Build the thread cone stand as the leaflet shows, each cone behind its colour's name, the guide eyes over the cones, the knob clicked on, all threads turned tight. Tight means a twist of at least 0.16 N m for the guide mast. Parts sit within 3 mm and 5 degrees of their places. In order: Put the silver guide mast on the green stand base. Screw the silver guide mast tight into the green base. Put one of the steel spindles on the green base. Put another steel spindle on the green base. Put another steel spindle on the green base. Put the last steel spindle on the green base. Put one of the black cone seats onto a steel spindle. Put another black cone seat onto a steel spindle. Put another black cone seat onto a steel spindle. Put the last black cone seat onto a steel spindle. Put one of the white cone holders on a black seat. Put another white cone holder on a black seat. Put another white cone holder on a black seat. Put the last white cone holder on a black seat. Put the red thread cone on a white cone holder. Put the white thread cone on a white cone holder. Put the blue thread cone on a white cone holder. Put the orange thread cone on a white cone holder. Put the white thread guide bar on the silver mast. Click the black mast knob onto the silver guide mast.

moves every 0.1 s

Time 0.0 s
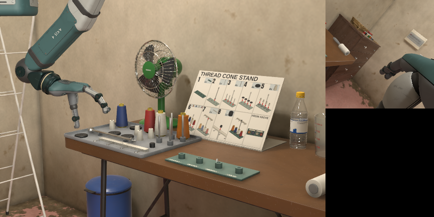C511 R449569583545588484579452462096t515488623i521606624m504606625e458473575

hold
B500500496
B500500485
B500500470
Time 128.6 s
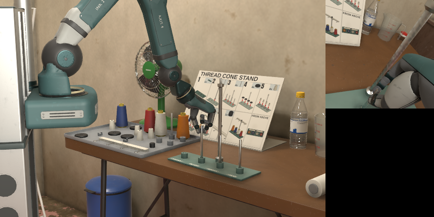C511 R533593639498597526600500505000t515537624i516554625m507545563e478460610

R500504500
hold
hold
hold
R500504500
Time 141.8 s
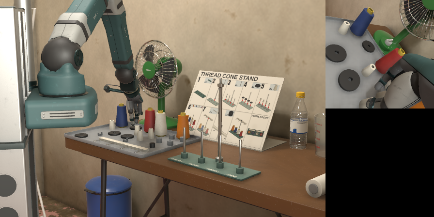C511 R470603724500600500532500595010t515530625i516565625m506544574e450474653

R476511530500494500500
R485515518500497500500
R493511508
R497504502501500500500
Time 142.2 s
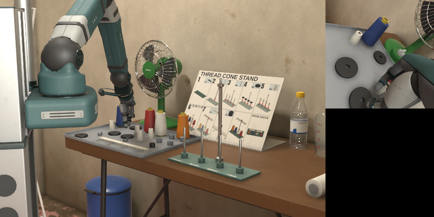C511 R463608733500600499526501597010t515530625i516565625m506544574e447481659

R499500500
hold
R500502500t500494500i499505500
R500512499t500482500i499517500
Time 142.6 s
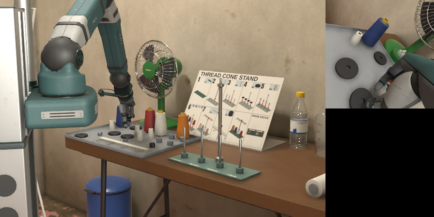C511 R463608733500600500526500597010t515529625i516565625m506544574e447481659

R500523499t500481500i500518500
R500527499
R500524500
R500514499
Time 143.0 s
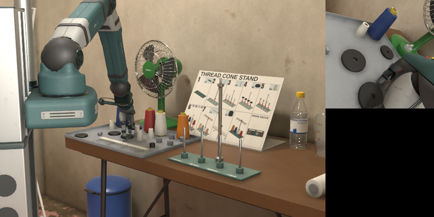C511 R463617733500600500526500597038t515511625i515583626m506544574e448488663

hold
hold
Rt500506500i499495500
Ri500495500
Rt500505500
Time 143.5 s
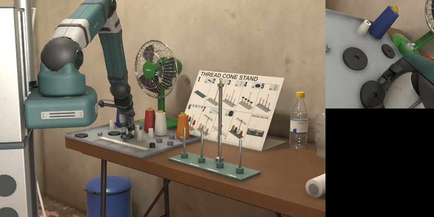C511 R463619733500600500526500597036t515512625i515581625m506544574e448489664

Rt500499500i500499500
Rt500503500i500496500m500500499
Rt500504500i500495500m500500497
hold
Rt501505499m500500497
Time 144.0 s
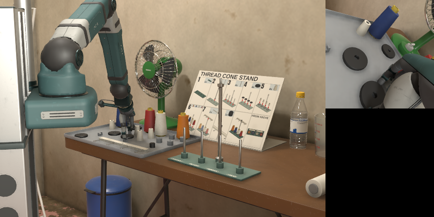C511 R463619733500600500526500597035t515512625i515580626m506544572e448489664

Rm500500497
hold
Rt500505500i501495500m500500497
hold
R501501500
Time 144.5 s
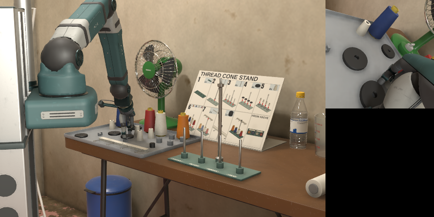C511 R463619733500600501526499597034t515513624i515580626m506544567e448489664

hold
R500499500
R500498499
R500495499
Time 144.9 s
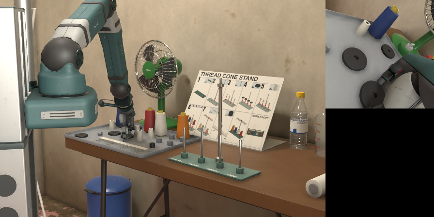C511 R463619733500600500526500597034t515513624i515579626m506544567e448489663

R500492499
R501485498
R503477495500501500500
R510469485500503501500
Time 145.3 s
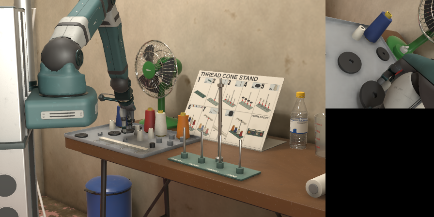C511 R464613732500600500526500596034t515513624i515579626m506544567e448484661

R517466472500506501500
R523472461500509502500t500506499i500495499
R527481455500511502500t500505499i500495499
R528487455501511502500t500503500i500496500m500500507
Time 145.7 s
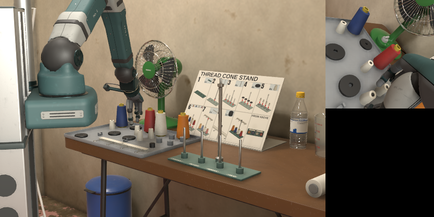C511 R472601718498600501538500593024t515519624i516573625m506544567e451471650

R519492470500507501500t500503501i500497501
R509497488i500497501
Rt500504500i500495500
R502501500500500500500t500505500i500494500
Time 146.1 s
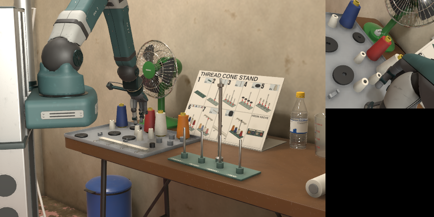C511 R476599711497600501543500590018t515523624i516568626m506544574e453468646

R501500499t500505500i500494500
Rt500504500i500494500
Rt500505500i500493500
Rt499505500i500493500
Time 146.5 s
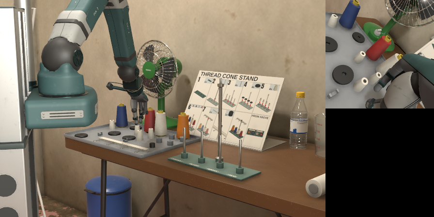C511 R477599710497600502544500590009t516528625i516561626m506544574e453468646

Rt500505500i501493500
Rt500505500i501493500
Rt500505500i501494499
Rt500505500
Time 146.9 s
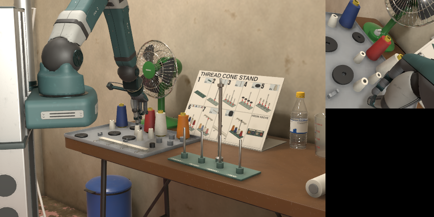C511 R477599710497600502544500590000t515534625i517553626m506544574e453468646

R497500504501501501500t500492500i499512500
R491500513502502503500t500479500i499526500
R484503525503504506500t500473500i499531500
R477510535504506509500i499522500
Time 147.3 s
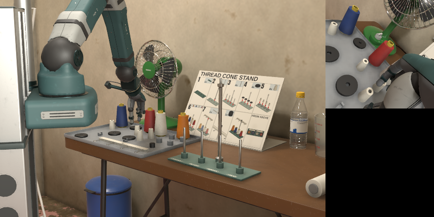C511 R472600718491599505547500588033t515514625i516579626m506544574e452470648

R477517535505506509500
R483521525504505506500
R491519514502503504500
R496510505
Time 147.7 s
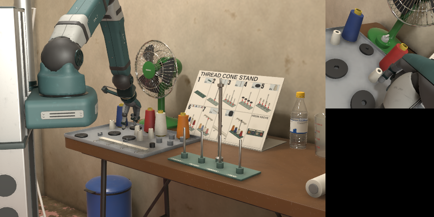C511 R466607727484598510553500585042t515508625i515585626m506544574e450478656

hold
hold
hold
R500513500
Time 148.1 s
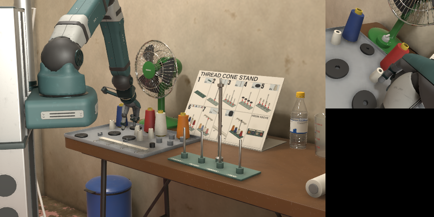C511 R466608727483598510553500585042t515508625i515585626m506544574e450479657

R500524499
R500528499
R500524499
R500514499
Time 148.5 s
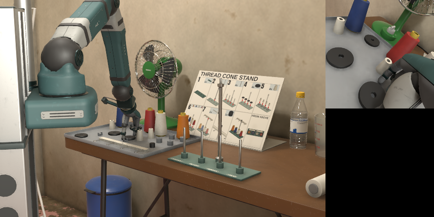C511 R465618727483598510553501585042t515508625i515585626m506544574e451486661

hold
R500502499
Rt500505500i500497500m500500498
Rm500500497
Rm500500497
Ri500496500m500500497
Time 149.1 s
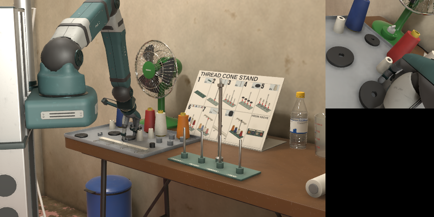C511 R466619727484598510553500585040t516510625i515584626m506544571e452487662

hold
Rt499504500m500500497
hold
Rt500505500i501496500m500500498
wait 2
Rt500505499i500496499
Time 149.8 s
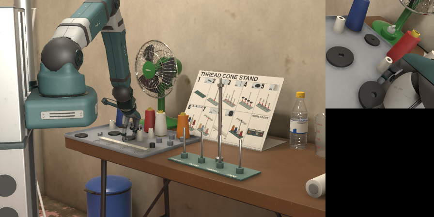C511 R466619727484598510553500585036t516512625i516581626m506544567e452487662

hold
Rt500506500i500496500
hold
hold
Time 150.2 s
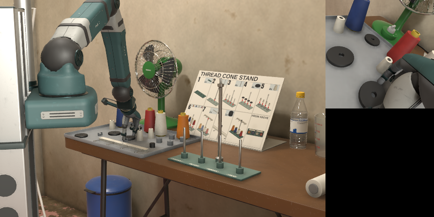C511 R466619727484598510553500585034t516513624i516579626m506544567e452487662

R500501500
hold
R500500500t500506499i500495499
R500498500
R500495500
R500492500
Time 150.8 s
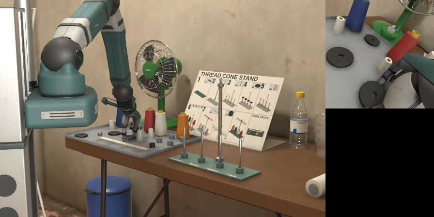C511 R466618727483598510553500585033t516514624i515579625m506544567e451486661

R500486499
R501478498
R504464494
R507454488500502500500
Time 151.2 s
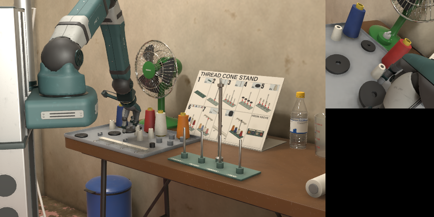C511 R466609726484598510553500585033t516514624i515579625m506544567e450479657

R512452480500504500500
R517457473500505500500
R521466465500507500500
R525474459500508500500
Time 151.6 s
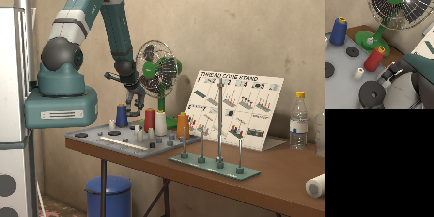C511 R473591715485598512559499581033t516514624i515579625m506544567e450464643

R527483455499509500500
R529490454499510500500
R530495452499511500500
R531497451499512500500
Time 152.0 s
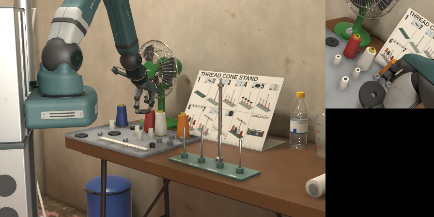C511 R484586697486598514570500571033t516514624i515579625m506544567e453457631

R531497451500513500500
R532497451500513500500
R532497451499513500500
R531497450499514500500t499505500
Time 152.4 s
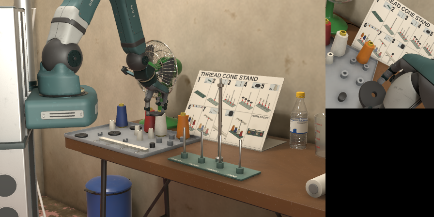C511 R495584677489598516582500557033t516514624i515579625m506544567e456453622

R532497450500515500500
R532497450500515499500
R532497450499515499500
R532497449499515500500
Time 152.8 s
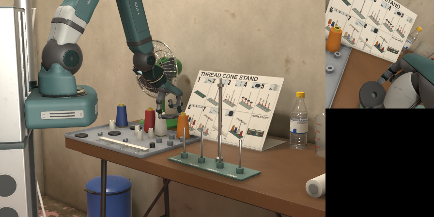C511 R508583658493598518592499539033t515514624i515579625m506544567e459451613

R532497450499516500500
R534497451499516500500
R537497453499515500500
R541497456499514499500
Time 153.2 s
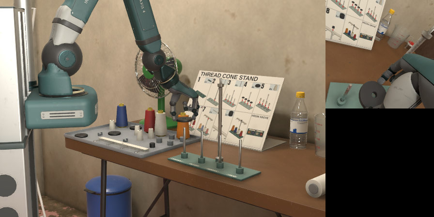C511 R519581641496598519598500520033t515514624i515579625m506544567e462450605

R546497463499512499500
R550498470499511500500
R550503478499509500500
R546509483500506499500
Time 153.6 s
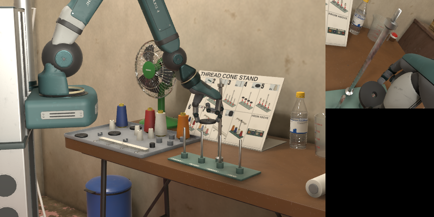C511 R540581628499598519600501502033t515514624i515579625m506544567e470453601

R531519489500504499500
R515524494
R505518497
hold
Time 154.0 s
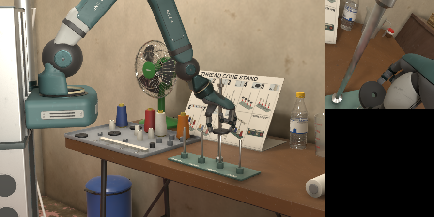C511 R548589625500598519600500499033t515514624i515579625m506544567e479459602

hold
hold
hold
R499504500
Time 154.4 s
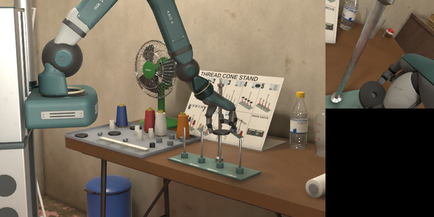C511 R548589625501598519600500499033t515514624i515579625m506544567e479460602

R498507501500499500500
R498510501
R499512501
R500521500
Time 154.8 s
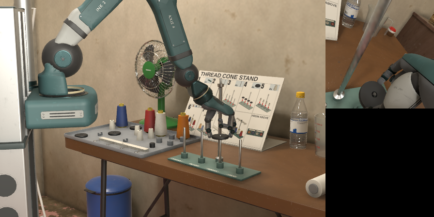C511 R547593625500598519600500499033t515514624i515579625m506544567e482462603

R501531500
R501537500
R500537500
R499531499
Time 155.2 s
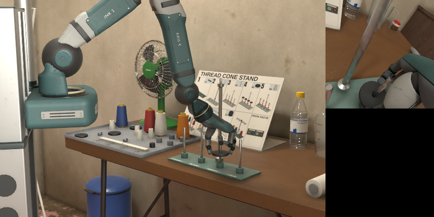C511 R548608625500598519600500499033t515514624i515579625m506544567e492472605

R499524499
R500513499t501505500
hold
hold
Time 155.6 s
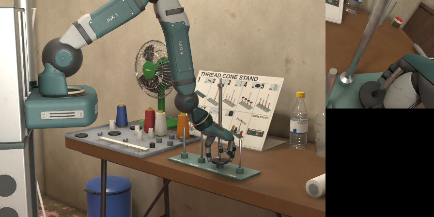C511 R547613625500598519600500499033t515514625i515579625m506544567e496477606

hold
R500500500
Rt500503500i500498500
Rt499500500i500499500
Rt500498500i500502500
Rt500497500i500503500
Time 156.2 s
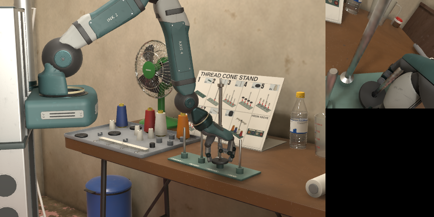C511 R547613625500598519600500499035t515512625i515580625m506544567e496477606

hold
Rm500500501
R500492500m500500504
R500478500m500500505
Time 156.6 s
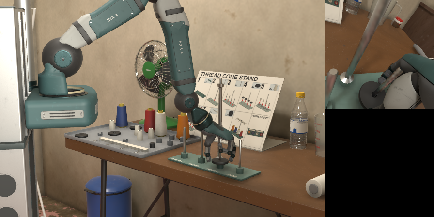C511 R547613625500598519600500499038t515510625i515582625m506544568e495476606

R498464500m500500505
R496453501
R491448502500499500500
R484449504500498500500m500500501
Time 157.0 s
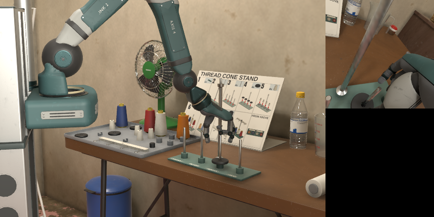C511 R546597626501598519600499500038t515510625i515582625m506544573e483462603

R473459507500496501500
R460475512499494501500
R455490521499491500500
R457498531499487500500
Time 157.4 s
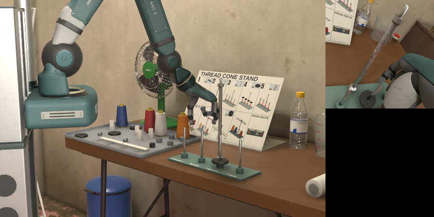C511 R533582629500598519600499506038t515510625i515582625m506544574e467452602

R464501539498484500500
R470502545497482500500
R475502548497482499500
R478502550498482499500
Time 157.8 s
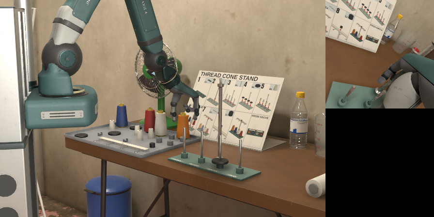C511 R518583646497599514595499532038t515510625i515582625m506544574e462451609

R479502551498482498500
R479502552497481498500
R479501554497481498500
R478501555498482498500
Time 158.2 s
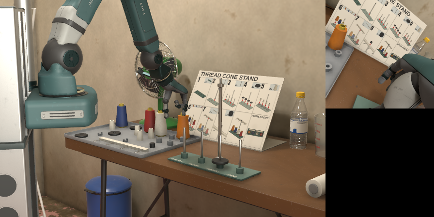C511 R512583663496600509585498553038t515510625i515582625m506544574e461453617

R477502555498482498500
R477502555498482497500
R477502555498483497500
R477502555498484497500
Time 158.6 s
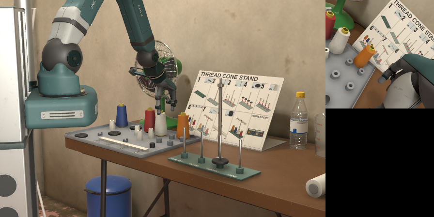C511 R503584685498600504569498573038t515510625i515582625m506544574e458456626

R477502555499484497500
R477502555499484497500
R477502555499485497500
R477502554499486497500
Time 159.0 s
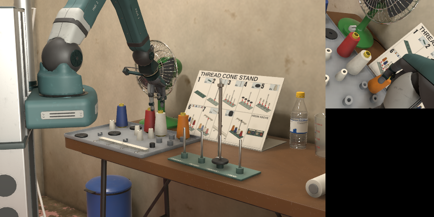C511 R494584709502600501548498588038t515510625i515582625m506544574e456461637

R477502554499486497500
R477502554499486497500
R477502553499487497500
R477501553499488496500
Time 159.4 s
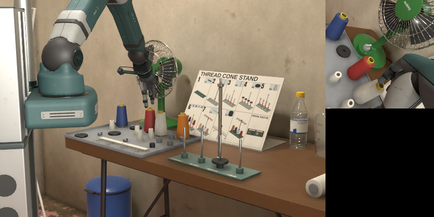C511 R485585731507600499530499595038t515510625i515582625m506544574e453469647

R478501552500488496500
R478502552500488496500
R478503551499489496500
R478506550499490497500
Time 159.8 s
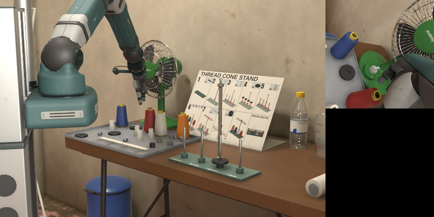C511 R477586752513599499513500599038t515510625i515582625m506544574e450479657

R480512547500491497500
R483522540500492497500
R487531531501494497500
R491537521501496498500
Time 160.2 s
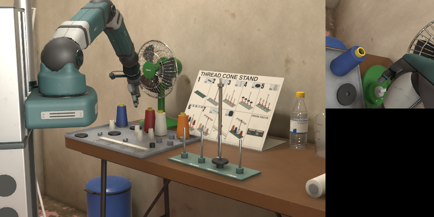C511 R471592768516599499503501600038t515510625i515582625m506544574e447496667

R494537512501498499500
R497535505
R499525501
R500512500
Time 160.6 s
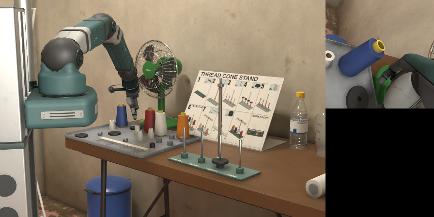C511 R469608773517599500500500600038t515510625i515582625m506544574e447508671

hold
hold
R501512500t500498499i500503500
R501524500
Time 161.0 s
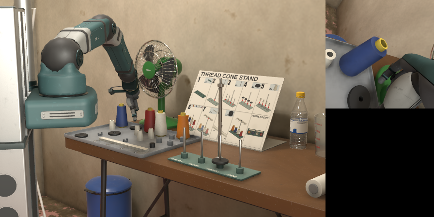C511 R469610773517599500500500600039t515510625i515583625m506544574e447510671

R501528500t500498500
R500522500
R500513499
hold
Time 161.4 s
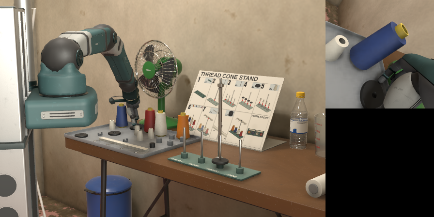C511 R469619773517599500500500600042t515508624i515585625m506544574e448517673

R500501500
hold
hold
Rt500505500i500494500
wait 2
